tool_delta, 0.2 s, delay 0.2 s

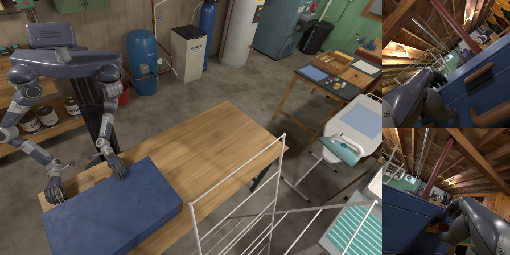R -596 1126 461, 51 51 -69, 9 -83 -55, 44, tips 15 18 124, 21 76 126, 4 77 125, -12 77 121, -27 79 109. L -337 1115 608, 46 66 -59, -41 75 52, 68, tips 15 -6 125, 21 -88 125, 4 -89 125, -12 -89 122, -27 -90 109. Base. Camera 1235, 6 73 68, 100 -9 0

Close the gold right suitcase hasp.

R505510497505495492487t501503500i500500500m500500500r500500500l500500500 L500501501500500500499t500500500i500501500m500502500r500500500l499498499 B500500500
